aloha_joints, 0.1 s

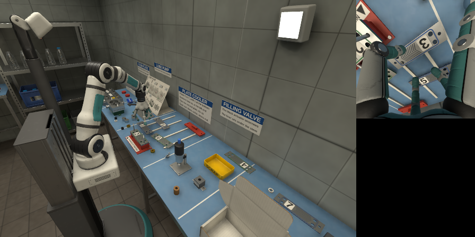R joints -44 24 101 0 55 37, 443 375 102, 0 0 -100, 99 14 0, 73, tips 0 -45 146, 111 -36 131, 26 36 146, -27 36 147, -111 -36 131. Torso joints 644. Base. Camera 153 -788 786, 39 77 -51, 89 -46 0
[-0.775, 0.425, 1.761, -0.003, 0.953, 0.641, 0.46, 0.000, -0.045, 0.146, 0.111, -0.036, 0.131, 0.026, 0.036, 0.146, -0.027, 0.036, 0.147, -0.111, -0.036, 0.131, 0.644, 0.000, 0.000, 0.000]

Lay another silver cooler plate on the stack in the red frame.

[-0.775, 0.433, 1.774, -0.002, 0.928, 0.640, 0.47, 0.000, -0.044, 0.147, 0.113, -0.036, 0.129, 0.026, 0.036, 0.146, -0.026, 0.036, 0.147, -0.113, -0.036, 0.129, 0.644, 0.000, 0.000, 0.000]
